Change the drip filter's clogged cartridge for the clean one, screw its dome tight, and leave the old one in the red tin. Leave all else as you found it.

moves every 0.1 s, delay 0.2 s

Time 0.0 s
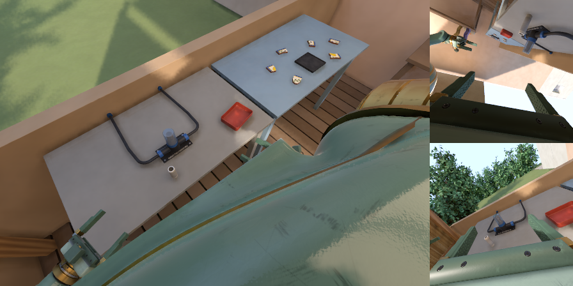C560 R533651332421507561560530574110e583599244 L423652267557508582418516555110e421603173

hold
B503497498
B509490494
B518480490
B525471485
B529466482
B530465481
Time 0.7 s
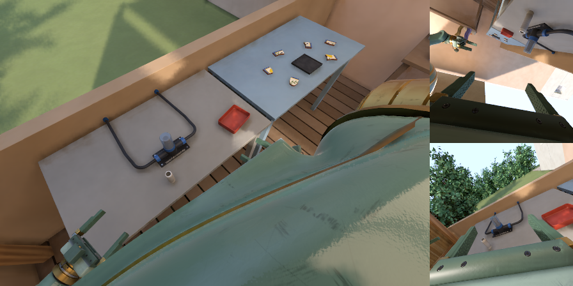C560 R533651332421507561560529574110e584599244 L423652267557508582418516555110e422603174

B529467483
B524473486
B516482490
B508492495
hold
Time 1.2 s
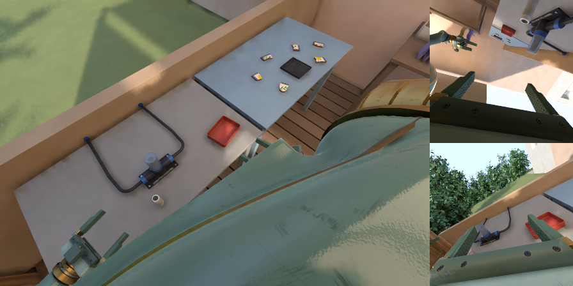C560 R533651331421508561560530574110e583599242 L423652266557508582418517555110e421603172

hold
hold
hold
hold
hold
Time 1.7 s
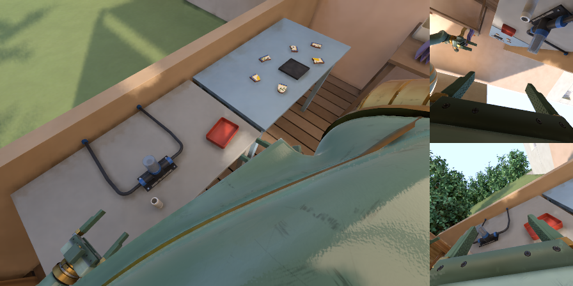C560 R533651331421507561560530574110e583599244 L423652267557508582418516555110e421603173

hold
hold
hold
hold
R496500505497498499500 L500497507500501505500
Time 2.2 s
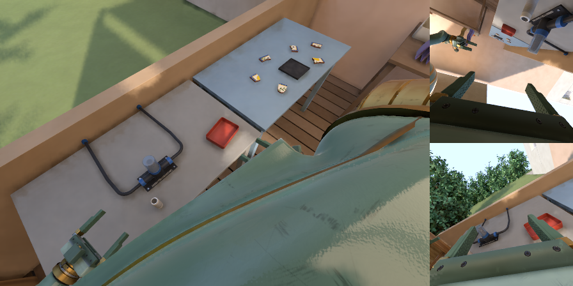C560 R533651331421507561560530574110e583599244 L423652267557508582418516555110e422603173

R492501511493496498495 L500494514500502511497
R486502520489493496500 L500489525500504519500
R482502527485490494491 L500486533500506526497
R476500532482489493500 L500483538501508530500
R473498534480488492495 L501483539501510531500
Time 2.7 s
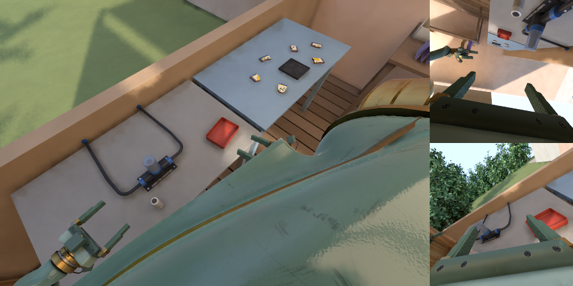C560 R527651339416520551555538575101e590599255 L423648277557522579420495560104e417602175

R471495534479488491500 L501482537500512531500
R470492534480489489495 L501482535500513531495
R469488533482491487500 L502481533499515530500
R470484531483492486494 L503481532499516529500e475486540
R471479529486494484500 L503481530498518528500e479485545
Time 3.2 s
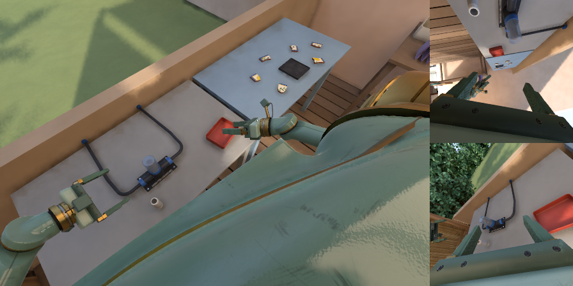C560 R510648357415547522548555568091e599587298 L424639296552554566450457575099e402596189

R471476526489496482494 L503482528497519528496
R471472522492498481500e473472547 L503481527497520527500
R471468519495500479495e471481536 L504481526496521525497
R472465516498502478500 L504480524495523524500
R473463513502504477496 L504480522494524523500
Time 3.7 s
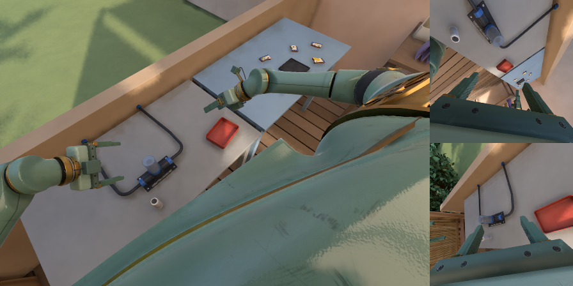C560 R494635370433574506561550561074e587570327 L425629311539580546504448586092e392585214

R475462510506505477500 L505480521493524522500
R477462507508505478496 L505480520492524521496
R480464503509505480500 L506479519491525519500
R484468501509505483500 L506479518490526518500
R488476499507504487500 L506480516490525516500
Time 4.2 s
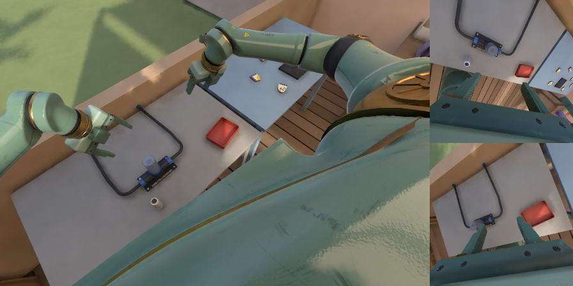C560 R482616375467593519580516558066e568562340 L428619323519596521557472577088e393565243

R492484499505502491500 L506481514490522514497
R496491499503501495500 L505485510491517511500
L504489506494511507500
L502494502497506503500
hold
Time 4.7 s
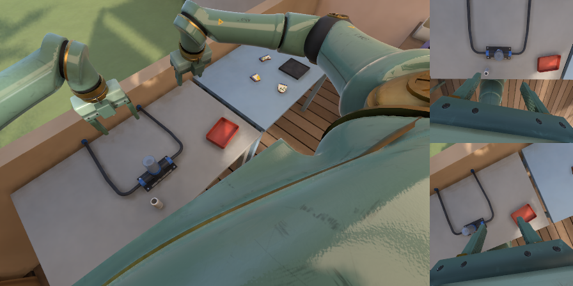C560 R478608375482594528584500555066e559557344 L430610329501600501584499554085e405549261

hold
hold
L501500500
R501502499 L501503500
R500507499e500506500 L501507500e500503501
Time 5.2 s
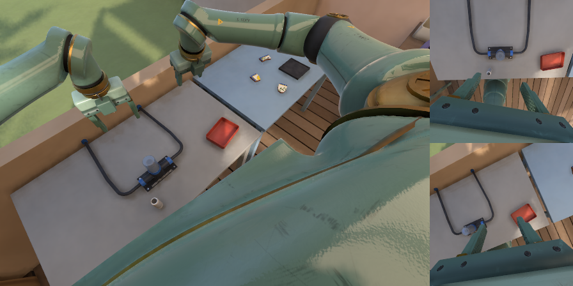C560 R478608375482594528584500555066e559557344 L430610330500600500585500552085e406548262

R500512500e500511501 L500512499e499505502
R500516500e500517501 L500516499e498509502
R500520500e501520501 L500520499e499512502
R500525499e500522501 L500524500e500515502
R500525499e500522501 L500525500e500517502
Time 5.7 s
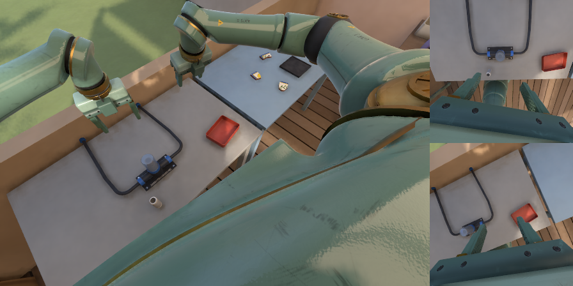C560 R478609374482594528583500555066e559557344 L430611329500600500585500552085e406545262

R500522500e500521501 L500522500e499517502
R500520500e501521501 L500520499e499517502
R500520500e501520501 L500520499e499517502
R501519499e500519501 L500520499e499516502
R500517499e500518502 L500517499e499515502
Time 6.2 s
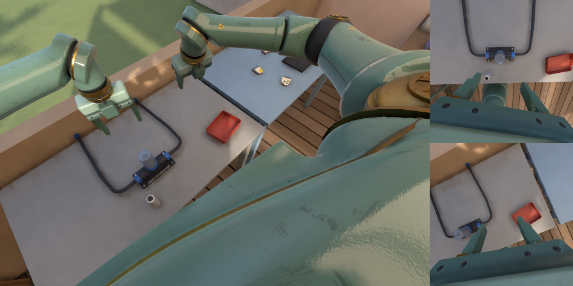C560 R479611373482594528583500555066e560557343 L431612329500600500585500552085e406544262

R500516500e500518502 L501516500e498515502
R500519500e500520502 L500519500e498517502
R500520499e500521502 L500521499e498518502
R500520499e500520502 L500520499e498517502
R500519499e500519502 L500518500e498516502
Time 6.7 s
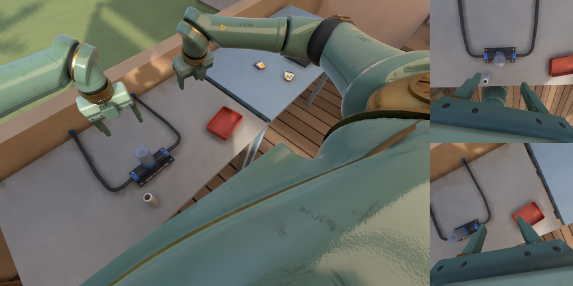C560 R480611372482594528583500555066e561557343 L432612327500600500585500552085e406542262

R500519500e500519502 L500518500e498516503
R500519500e500520502 L500519499e498517502
R500518500e500519502 L500519499e498517502
R500516499e501517502 L500516499e498515502
R501516499e501517503 L500515499e498514503
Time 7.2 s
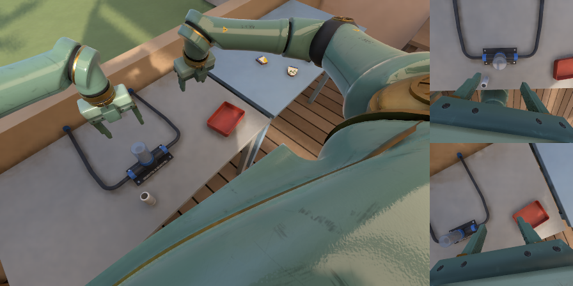C560 R481611371482594528584500555066e562558342 L433613326500600500585500552085e406541261

R501518499e501519503 L500517500e497516503
R500520500e500521503 L500520500499500500500e497518503
R500520500e500521503 L500520500e497518503
R500520499e500522503 L500521499e496518503
R500520499e500522503 L500521499e495517503
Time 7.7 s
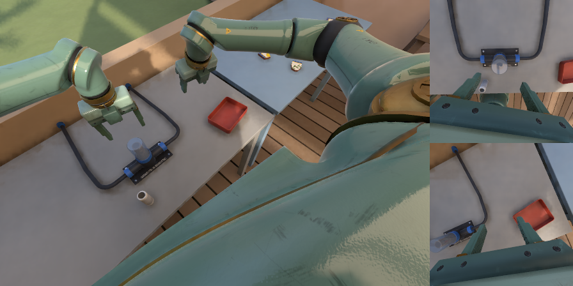C560 R482611369482594528583500555066e564557342 L434612324500600499585500552085e406539261

R500520500e500522503 L500520499e495517503
R500518500e501520503 L500518500e495515503
R501515499e501519504 L500514499e495513503
R501510499e501514503 L501509499e496508502
Re500507502 L501504499501500500500e498502501
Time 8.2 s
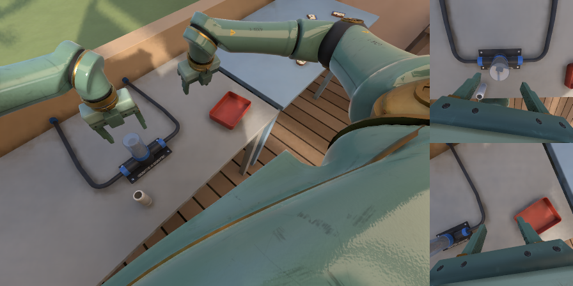C560 R484609366482594528584500555066e566557341 L436611321500600499585500552085e405536259

hold
hold
hold
hold
L500501500
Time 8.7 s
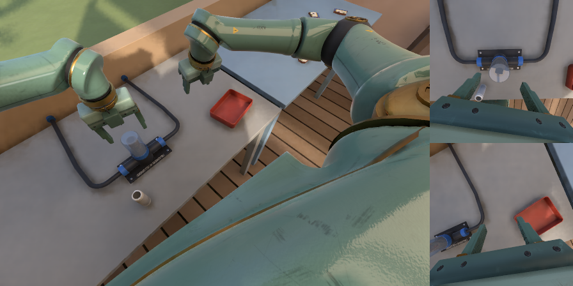C560 R485608365482594528583500555066e567557341 L437610320500600500585500552085e405534259

L498506500500503500500
L495514501500505500496
L495524501500507500500
L496531501500508500494
L498534500500507501500
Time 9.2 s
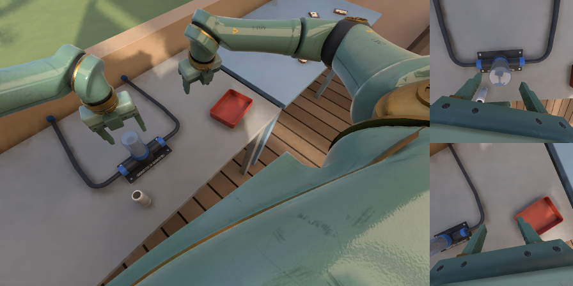C560 R485608365482594528583500555066e567557341 L435615321500600500588500547081e405538259

L500532500500506501497
L501526500500505500500
L500519499500503500500
L500510499501502500500
L500503500
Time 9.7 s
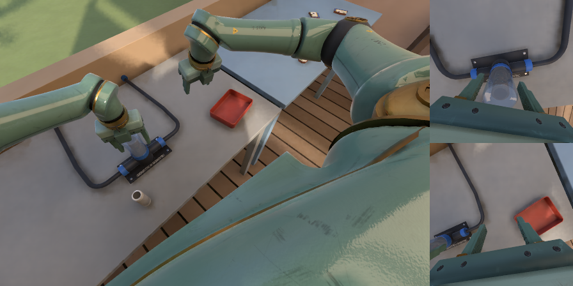C560 R485608365482594528583500555066e567557341 L435631321500600499593501537072e409547261

hold
L500500499500500500460
L500500499500500500460
L500499500500500500460
L501499500500500500490
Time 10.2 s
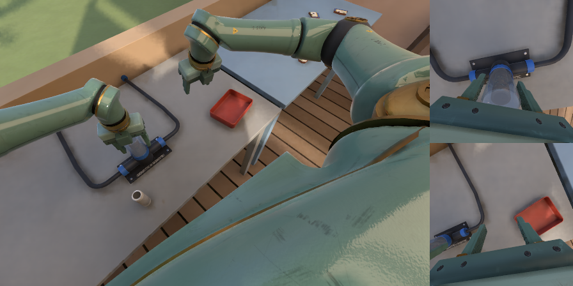C560 R485608365482594528583500555066e567557341 L434632321500600500593500536054e409548261

L501499500500500500490
L501499500500500500490
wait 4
L501499500500488500500
L501499500500474500500
L501499500500459500500
L501499500500448500500
L501499500499443500500
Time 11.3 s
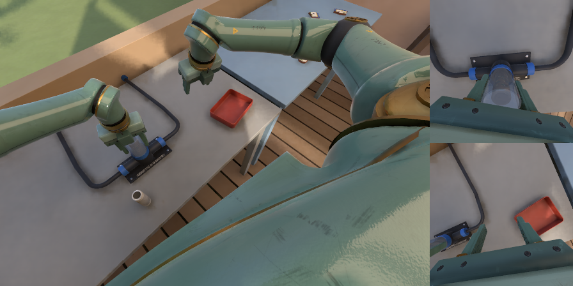C560 R485608365482594528583500555066e567557341 L435632321500600500582500557054e408548260

L501499500499442500500
L501499500499442500500
L501499500499442500500e500510497
L501499501499442500500
L501499501499443500500
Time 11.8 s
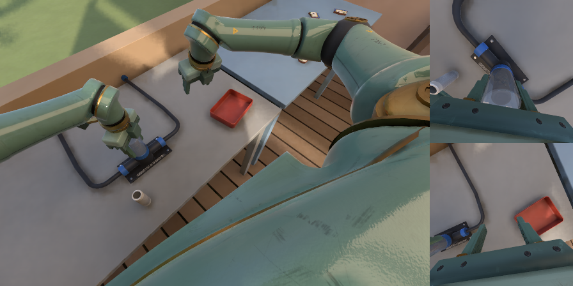C560 R485608365482594528583500555066e567557341 L434632321500600500493500600054e407552259

L501499501499443499500
L501499501499442499500
L501498501499442499500
L501498501499442499500
L501498501499442499500
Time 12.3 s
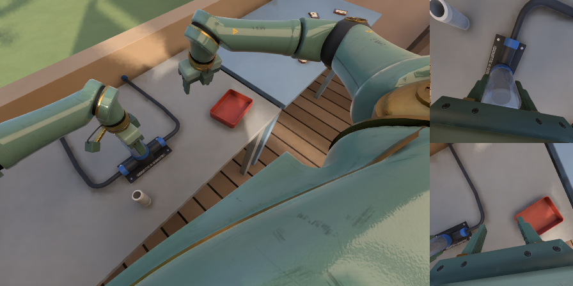C560 R485608365482594528583500555066e567557341 L434632321499600501410499544054e407556257

L501498502499443499500e502513497
L501498502499443498500
L500498502499442498500
L500498502500442498500
L500498502500442498500
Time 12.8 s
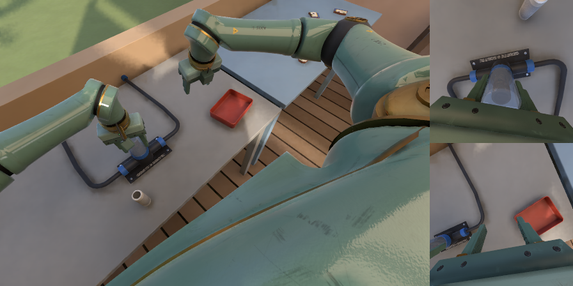C560 R485608365482594528584500555066e567557341 L435631321499600501416499445054e408562256

L500498502500442498500
L500498502500442498500e502505498
L500498502500442499500e501501499
L500498502500442499500e500499500
L500498501500442499500e499499500
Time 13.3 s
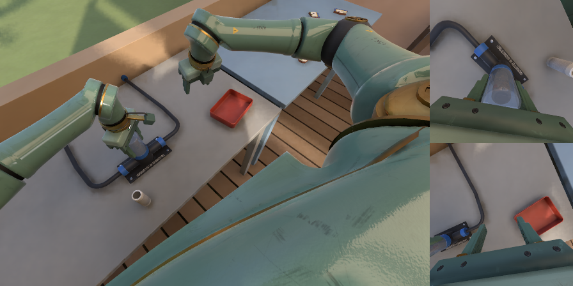C560 R485608365482594528583500555066e566557341 L435631321499600500506500400054e409565255

L500498501500444499500
L500498501500454499500
L500498501501467499500
L500498501501481499500
hold
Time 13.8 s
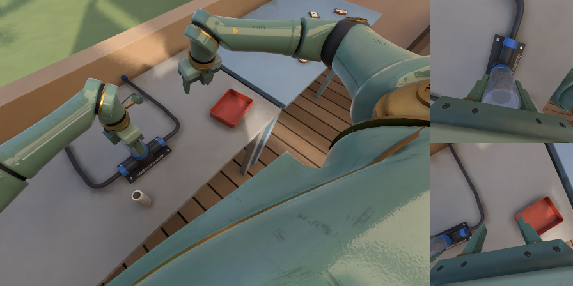C560 R485608365482594528583500555066e567557341 L435631321499600500584501445054e410567254

hold
hold
L500498501501523499518
L500498501501547499500
L500498501501557499500
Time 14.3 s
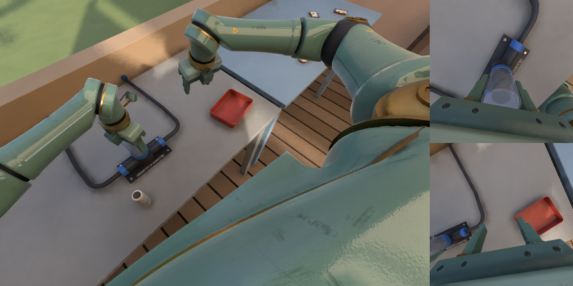C560 R485608365482594528583500555066e567557341 L435631321499600500588501452054e409567254

L500498501501557499500
L500498501501558499500
L500498501501558499500
L500500499500558499500
L500500499500557499500
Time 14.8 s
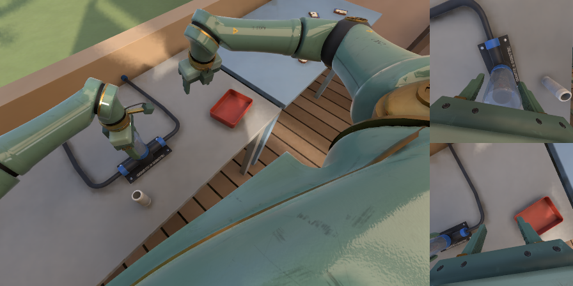C560 R485608365482594528584500555066e567557341 L435631321499600500504500400072e408560256

L501500499500557500500
L501499500501557500500
L500499500501557500500
L500499499500556500500
L500499499500557500500
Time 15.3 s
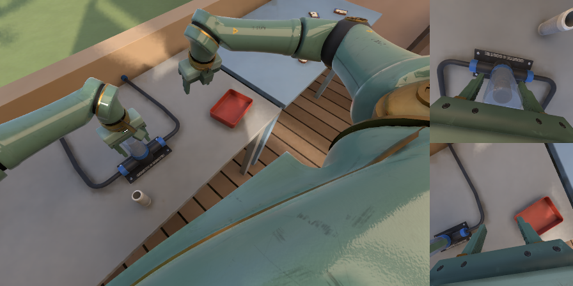C560 R485608365482594528583500555066e567557341 L435631321500600500415500447072e407555258

L500500499500557499500
L500500500501557499500
L500499499501557500500
L500499499500556500500
L500499500500557500500
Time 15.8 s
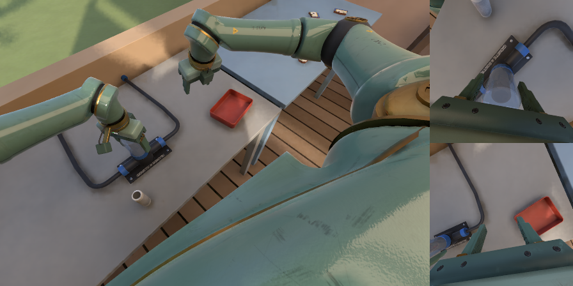C560 R485608365482594528583500555066e567557341 L435631321500600500411500546072e407550259

L500500500500557499500
L500500499500556499500
L500499499501557500500
L500499499501555500500
L500499500500545500500
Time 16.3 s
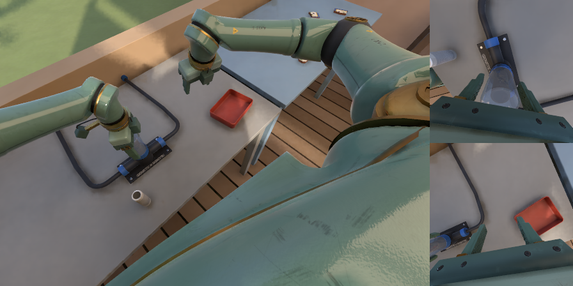C560 R485608365482594528583500555066e567557341 L435631321500600499495501600072e408547261

L500500500500531500460
L501500500500507500460e500503499
L500499499500482500460
L501499500500461500490
L501499500500449500490
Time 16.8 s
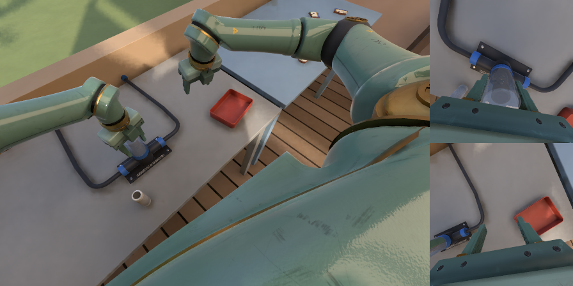C560 R485608365482594528583500555066e567557341 L434631321500600500544501590054e409547261

L501499500500444500490
L501499500499442500500
L501499501499442500500
L501499501499443500500
L501499501499443500500
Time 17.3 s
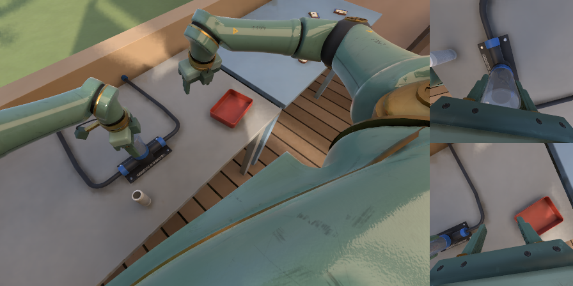C560 R485608365482594528583500555066e567557341 L434631321500600500453500588054e408549260

L501499501499442500500
L501499501499442500500
L501499501499442499500
L501499501499442499500e501512497
L501499501499442499500
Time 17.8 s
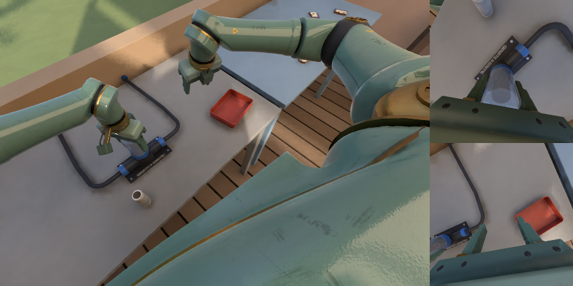C560 R485608365482594528583500555066e567557341 L435631321500600501400500505054e407553258

L501499501499442499500
L501499501499442499500
L501499501499442499500
L501499501499443499500
L500499501499443498500
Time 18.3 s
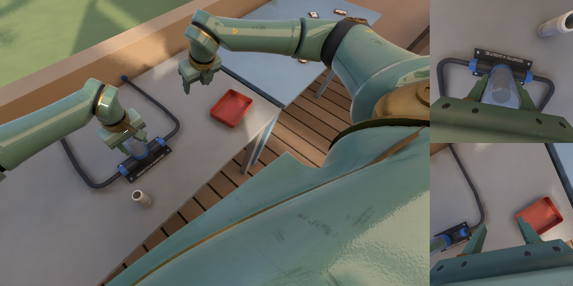C560 R485608365482594528583500555066e567557341 L435631321499600501447500415054e407558257

L500499501500442498500
L500499501500442498500
L501499501500442498500
L501499500500442498500
L501499500500446498500
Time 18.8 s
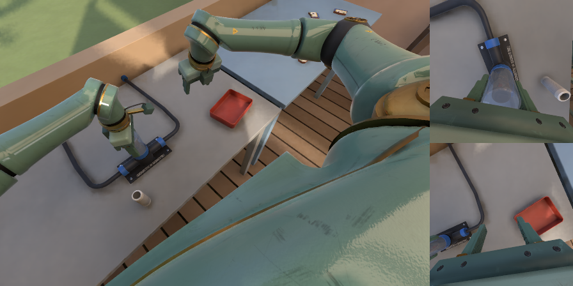C560 R485608365482594528583500555066e566557341 L435631321498600500546501411054e408563255

L501499500500466499500
hold
hold
hold
L501499500501523499518
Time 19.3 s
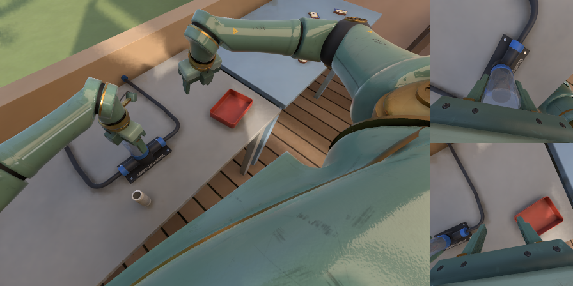C560 R485608365482594528583500555066e567557341 L435631321498600500589501454054e409566255

L501499500501546499500
L500500500500556499500
L500500500500557499500
L500499500500557499500e498493502
L500499499501557500500
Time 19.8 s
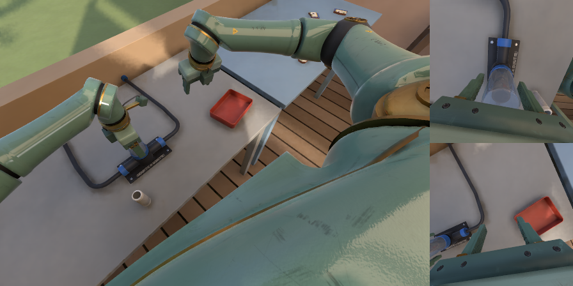C560 R485608365482594528583500555066e567557341 L435631321499600500544500410072e408562256

L500499499501557500500
L500499500501557500500
L500500500500557500500
L500500500500557500500
L500499499501556500500
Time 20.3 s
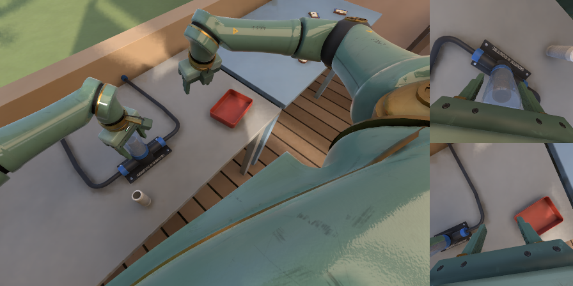C560 R485608365482594528583500555066e567557341 L435630321500600501444500417072e407557257

L500499499501557500500
L500499499500557500500
L500499500500557500500
L500499500500556499500
L500500499500556499500
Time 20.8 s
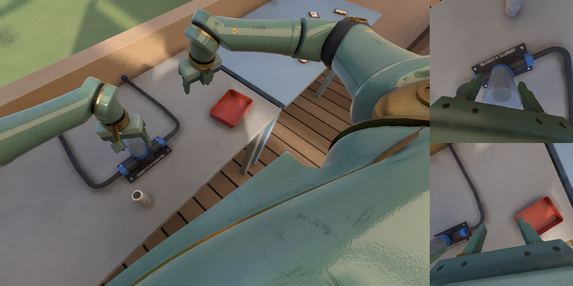C560 R485608365482594528584500555066e567557341 L435630321500600500400500506072e407552259

L500500500501557500500
L500499500501557500500
L501499499500557500500
L500499499500557500500
L500499500500557499500
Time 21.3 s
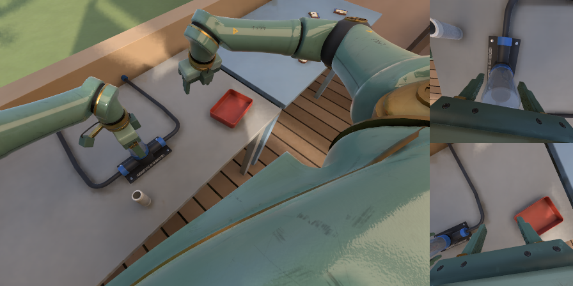C560 R485608365482594528583500555066e567557341 L435630321500600500455500589072e408548260

L500499500500555499500
L500499500501545500500
L500500499500531500460
L500500499500506500460
L500499500500482500460
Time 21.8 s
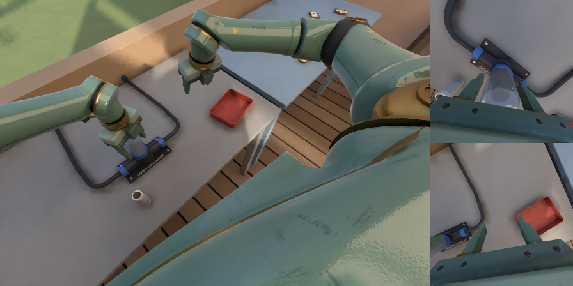C560 R485608365482594528583500555066e567557341 L435630321500600500545500589072e409545261

L501499500500462500490e498507498
L501499500500449500490
L501499500500443500490
L501499500499442500500
L501499500499441500500
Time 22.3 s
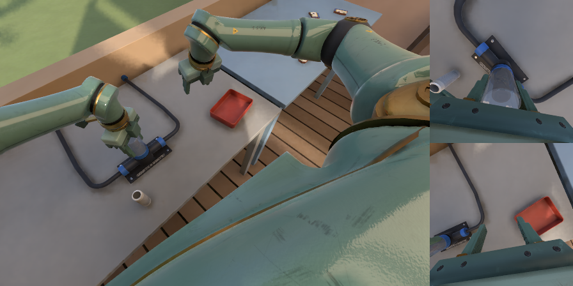C560 R485608365482594528583500555066e567557341 L435630321500600500494500600054e408548260

L501499500499442500500
L501499500499442500500
L501499500499443500500
L501499500498442500500
L501499500498442499500
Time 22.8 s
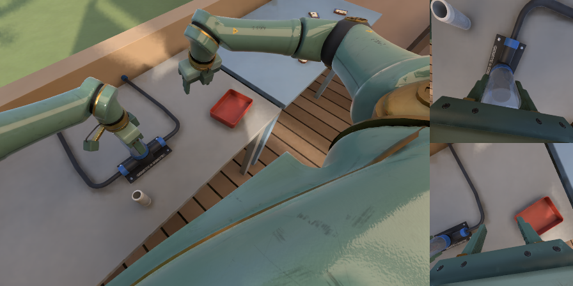C560 R485608365482594528583500555066e567557341 L435630321500600501410500544054e407551259

L501499500498442499500
L501499500498443499500
L501499500499443499500e501512497
L501499500499442499500
L501499500499442498500
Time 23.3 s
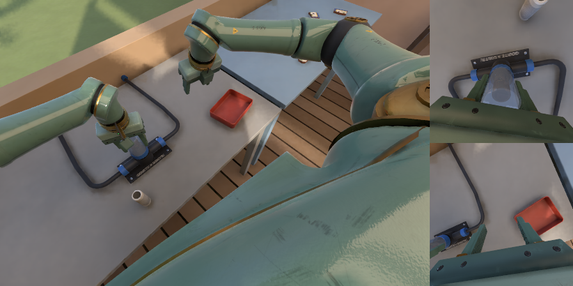C560 R485608365482594528583500555066e567557341 L435630321499600501416500445054e407555257

L501499500499442498500
L501499501499442498500
L501499500499442498500
L501499500500442498500
L501499500500442498500
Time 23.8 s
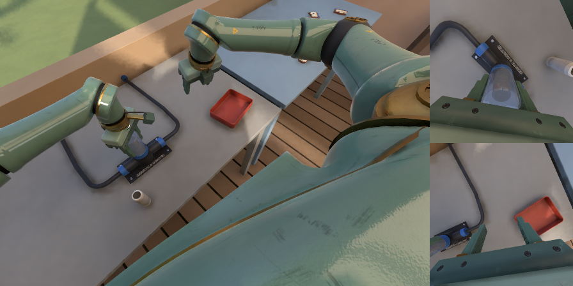C560 R485608365482594528583500555066e567557341 L435630321498600501506501400054e407560256

L501499500500443498500
L501499500500447498500
L501499500501466498500
hold
hold
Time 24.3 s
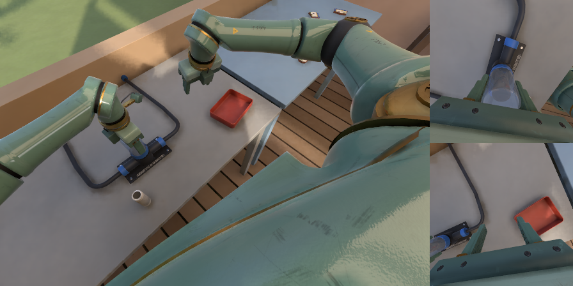C560 R485608365482594528583500555066e567557341 L435630321498600499587501450054e409565255

hold
L501499500501523498518
L501499500501546498500
L501499500501556498500
L500500500501557499500
